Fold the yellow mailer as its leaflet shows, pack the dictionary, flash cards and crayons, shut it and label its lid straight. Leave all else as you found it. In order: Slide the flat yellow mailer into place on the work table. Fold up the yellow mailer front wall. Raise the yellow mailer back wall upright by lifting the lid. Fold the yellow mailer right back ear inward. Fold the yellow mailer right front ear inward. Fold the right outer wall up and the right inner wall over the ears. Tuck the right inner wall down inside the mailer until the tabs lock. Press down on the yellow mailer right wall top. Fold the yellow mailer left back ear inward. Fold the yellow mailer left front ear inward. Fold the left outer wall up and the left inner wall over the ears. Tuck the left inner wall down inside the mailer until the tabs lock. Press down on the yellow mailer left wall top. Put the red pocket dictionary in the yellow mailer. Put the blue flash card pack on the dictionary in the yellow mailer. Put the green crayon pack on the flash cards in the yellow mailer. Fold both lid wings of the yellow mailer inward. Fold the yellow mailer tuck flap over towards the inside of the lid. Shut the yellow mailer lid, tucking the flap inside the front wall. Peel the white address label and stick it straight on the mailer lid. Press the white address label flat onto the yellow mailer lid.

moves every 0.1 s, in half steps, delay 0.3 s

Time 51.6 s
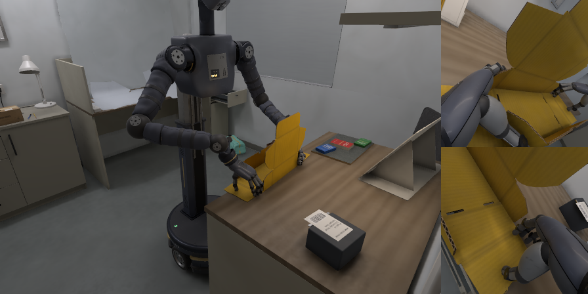C525 R520652472500600500597500477066t513512624i521591625m504597625r488587622l473587610e418592490 L570645532427523435433499574096t514530611i521375611m504377614r487379613l472383592e555614649

R486520511501506504500 L503500495r500501500
R488520510 L505502493500504500500
R489520508 L503502493500506500500t501499501
hold
L502502498
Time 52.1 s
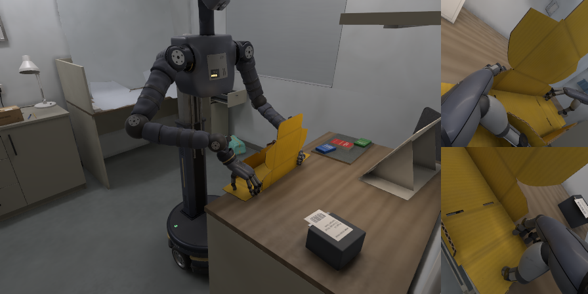C525 R518652473500600500596500473067t512511624i521591625m503597625r488587622l473587610e417593491 L571644531424517437436500577096t514529612i521377612m504378615r487380613l472384593e555614646

L500500498i500501501
Lt500499501
hold
Lr500501501
Lm500501500l500501501
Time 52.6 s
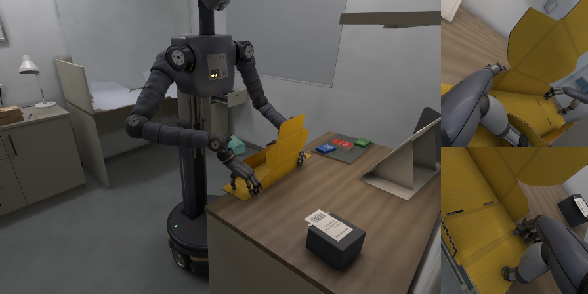C525 R518652473500600500596500473067t513511624i521591625m503597625r488587622l473587610e416593491 L571644531423517439438500578096t515529612i521377612m504378615r487380613l472384593e556614645

hold
L496506499
L490512500502498500500
L488518500t500498501i500501501m500500501
L490524500t501497502i500502502m500501502
